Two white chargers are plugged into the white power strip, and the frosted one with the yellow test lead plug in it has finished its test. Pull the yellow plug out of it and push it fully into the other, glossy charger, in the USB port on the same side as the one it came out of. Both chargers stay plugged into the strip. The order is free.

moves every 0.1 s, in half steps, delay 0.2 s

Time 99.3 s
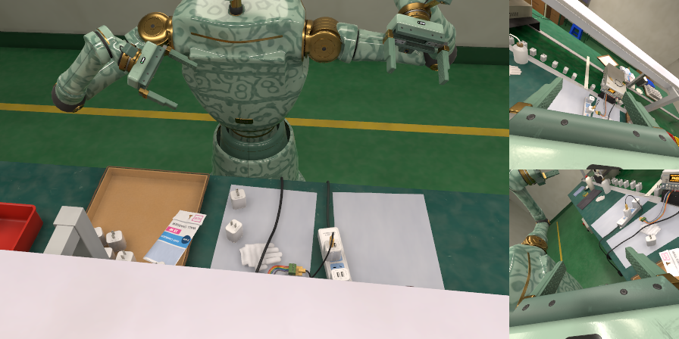C548 R450679482587544479462533414110e357707514 L577650446491534406404470498110e617689525

hold
R513502487498500500500 L492506495504500498500
R531508463496498500500 L478516482512500495500
R547514440494496500500 L465524469520502494500
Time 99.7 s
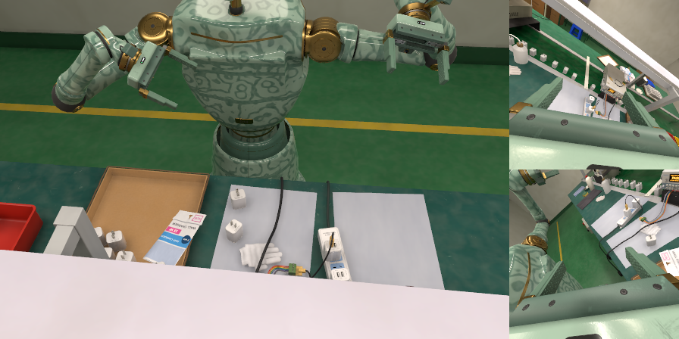C548 R451679482587544479462533413110e357707513 L577651446491535407404471498110e617688525

R558518425492496501495 L459530463523502492493
R566518418490496501500 L455532461525502492500
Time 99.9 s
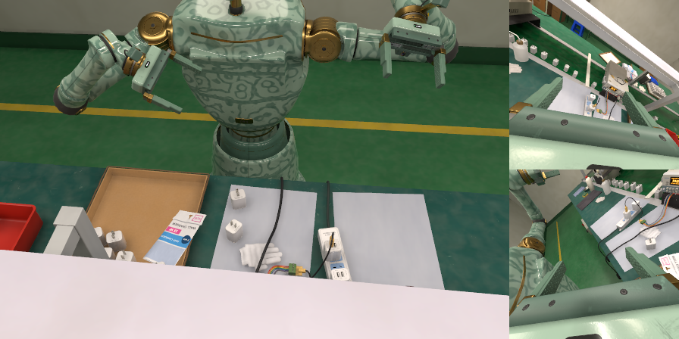C548 R455680476587544479464531412110e361707508 L573653443492542409404473496110e617682525

R568518418488496501493 L453534460525502492490
R568520418490496503500 L453534460523502492500
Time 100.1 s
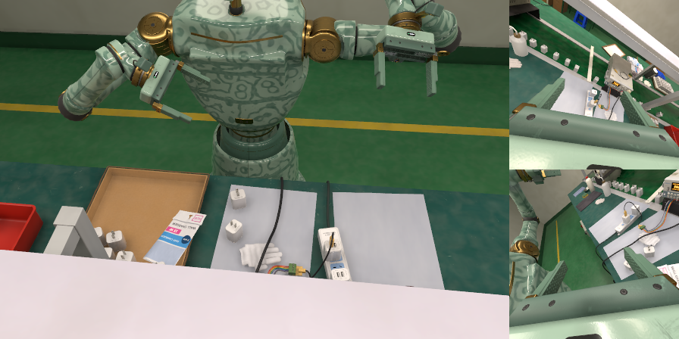C548 R462682467588544480465528410105e367708501 L569657439493550414403477494103e616672525

R568520418490498501494 L453534462523502492490
R568520418490498501500 L453534462521502492500
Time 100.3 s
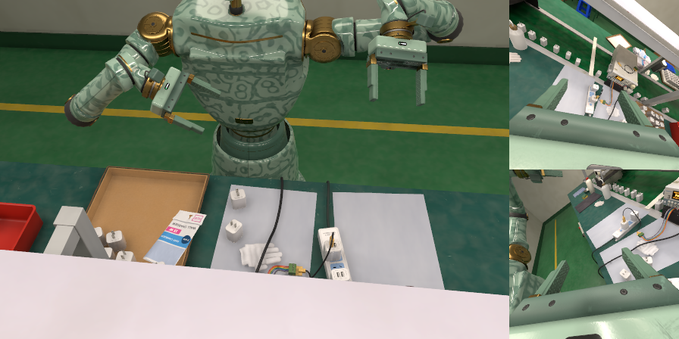C548 R469684458588544480467524409098e373707496 L564661434495558418402480493093e613662524

R568520418488496501493 L453532462522502494490
R568520420488496501500 L453532462522502494500
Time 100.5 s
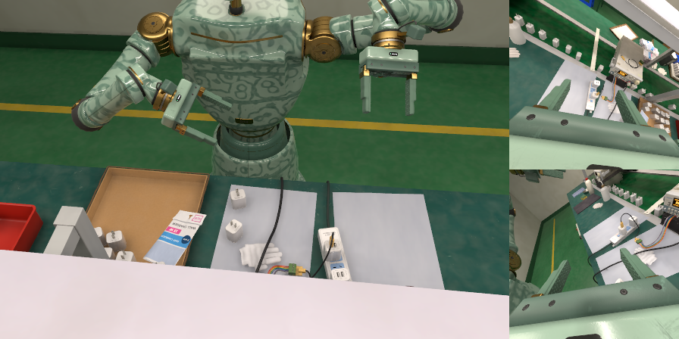C548 R476686450588543479468521408092e380707491 L559664430496564423402484491083e609654520

R570520420490496501493 L453532462520502494491e452452448
R570520422490496501500 L453532460520502494500e449462444
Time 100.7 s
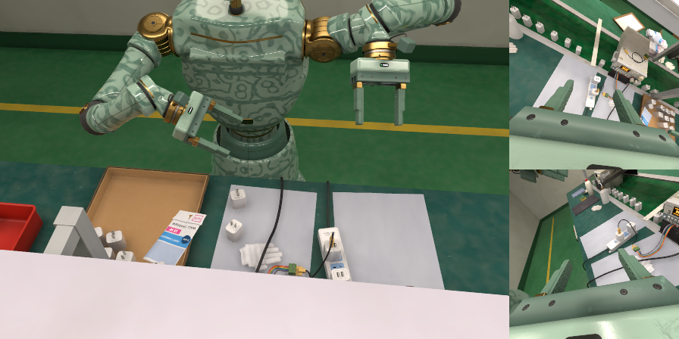C548 R483689441588543479470517406085e387706487 L555668426498570429401487490073e604647516

R570520422490498501493 L455534459518502495490
R572522424490498501500 L455534461518502495500
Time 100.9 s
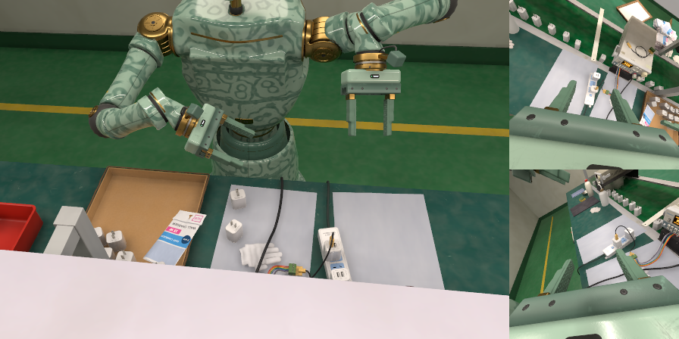C548 R491691433588543480472514405078e395705483 L550671421499575434401490490064e599643510

R572520426490496501494 L455532463516502495490
R575524430490496501500 L455532463516502495500
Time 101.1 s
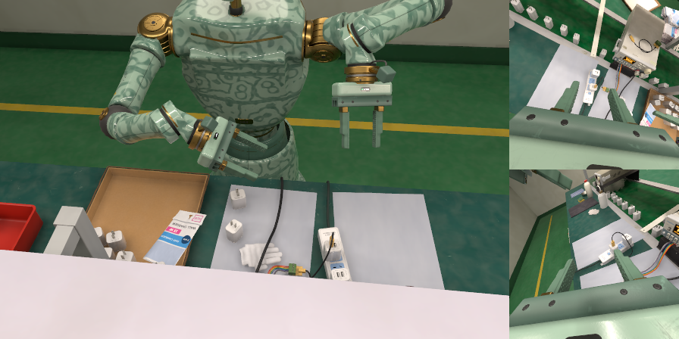C548 R500694423588542480473510404064e404704480 L544676416501580440401493490044e593640504

R579524430488496499500 L457536461516502495500
R575526440490498499500 L461534465514500495500
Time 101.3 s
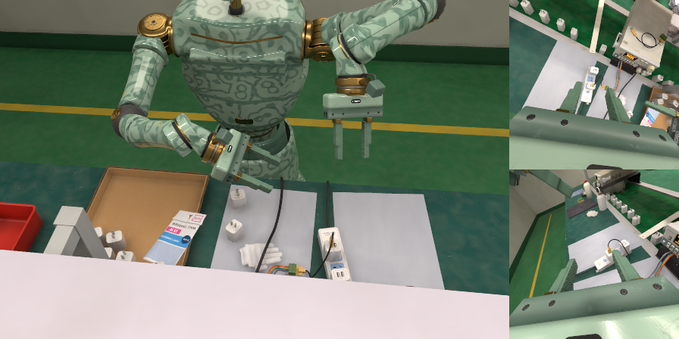C548 R508696415589542480475506403065e413701478 L539679412502584445401496490044e587638498

R566524453492498501500 L468532472512500497500
R554520470492498501500 L478526480508500497500e473512466
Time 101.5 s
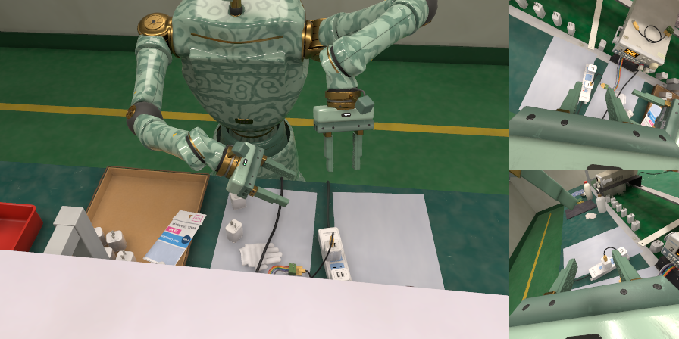C548 R514698410589541480476504403065e424698477 L537682409504586449401498490044e581637493

R541514483 L487520487504502500500e488516475
R525510490 L496512494502500500500e497512486
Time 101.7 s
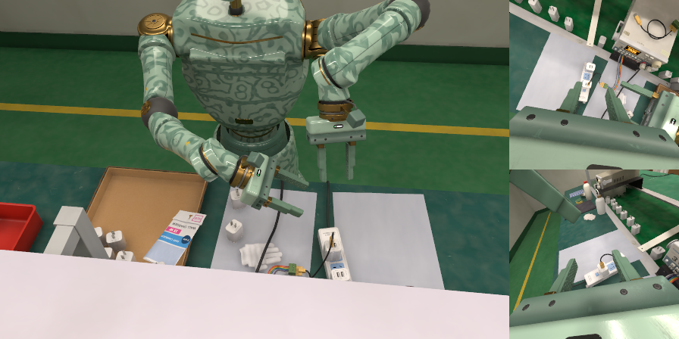C548 R520701406589541480477501403065e434694477 L534685406505587452401500490044e577638489

hold
L500498500500500500500
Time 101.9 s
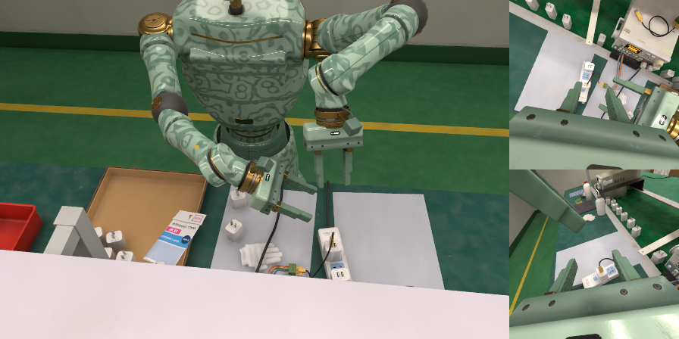C548 R523702405589541479477501403065e438692478 L533687405505588453401500490044e577639487

hold
L500498502
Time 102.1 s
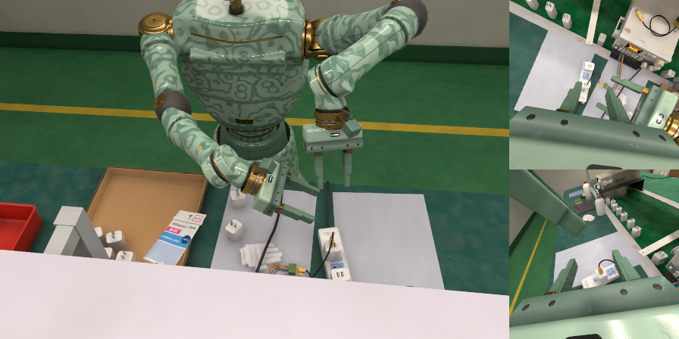C548 R523702405589540479477500403065e439692478 L533687405505588453401500490044e577639487

hold
R500496502498500500500e492490497
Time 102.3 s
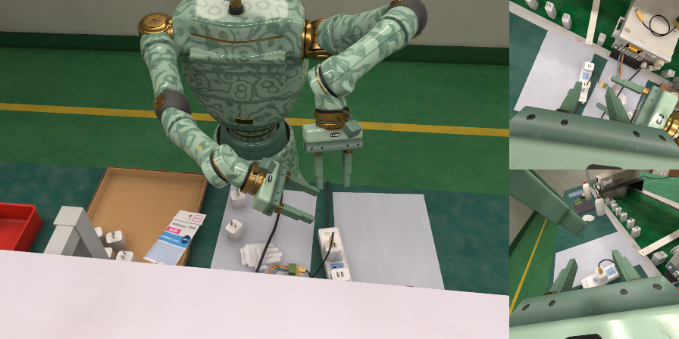C548 R523702405589541479477500403065e439692478 L533687405505588453401500490044e577639487

Re488482495
R498496500e488478495
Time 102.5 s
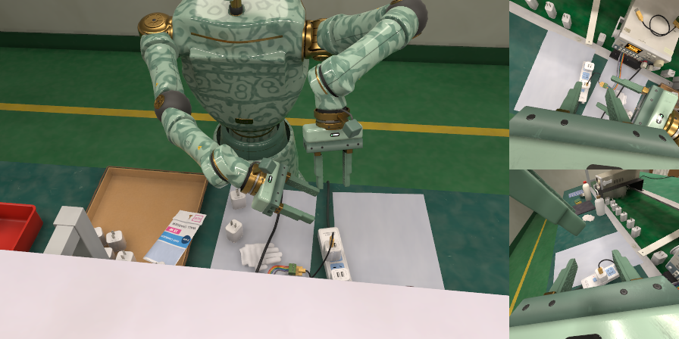C548 R523702405589541479477500403065e438691478 L533687405505588453401500490044e577639487

R498496500e490478497
R498496500e492478497
